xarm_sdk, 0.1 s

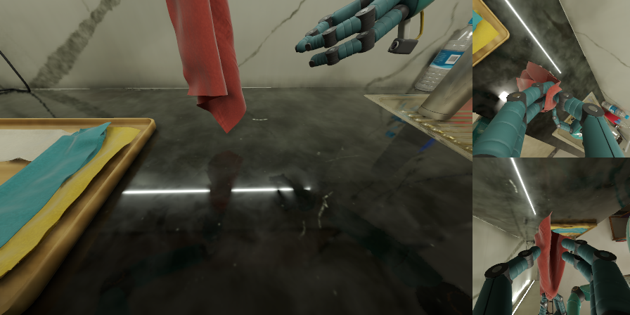R 477 -114 1018, -3 86 -52, -100 -4 -1, 32, tips 0 -25 146, 12 24 146, -12 24 146. L 492 64 1155, 32 -24 -92, 69 -60 40, 0, tips 0 8 144, 12 -2 147, -12 -3 146. Base. Head 0 42. Camera 192 0 1053, 74 0 -67, 0 -100 0
right.set_servo_cartesian([476.5, -114.0, 1018.4, -178.6, 58.8, -86.3])
right.set_gripper_position(216)
right.move_thumb(0.0, -25.2, 145.6)
right.move_index(11.5, 23.9, 146.4)
right.move_middle(-11.5, 24.1, 146.2)
left.set_servo_cartesian([492.1, 64.1, 1155.0, 156.5, -1.4, 49.7])
left.set_gripper_position(0)
left.move_thumb(0.0, 7.8, 144.5)
left.move_index(11.5, -2.4, 146.7)
left.move_middle(-11.5, -2.6, 146.0)
base.move(0.0, 0.0, 0.0)
head.move(0.0, 42.1)

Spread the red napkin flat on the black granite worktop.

right.set_servo_cartesian([477.6, -113.0, 1017.5, -178.5, 59.8, -86.3])
right.move_thumb(0.0, -24.7, 145.6)
right.move_index(11.5, 23.5, 146.3)
right.move_middle(-11.5, 23.8, 146.1)
left.set_servo_cartesian([492.8, 62.2, 1154.0, 160.0, -2.2, 42.0])
left.move_thumb(0.0, -11.5, 133.7)
left.move_index(11.5, 14.8, 137.3)
left.move_middle(-11.5, 12.3, 137.9)
base.move(0.0, 0.2, 0.0)
